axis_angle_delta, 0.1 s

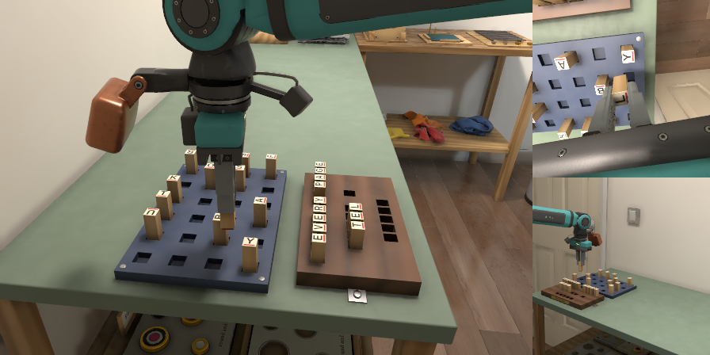R 690 450 98, 0 0 -100, -83 56 0, 17. Camera 299 656 371, 72 -49 -49, -56 -83 1

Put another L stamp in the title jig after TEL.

position: -0.9 -6.8 1.0; rotation: 0.00 0.00 1.00 27.3; gripper: 0.0
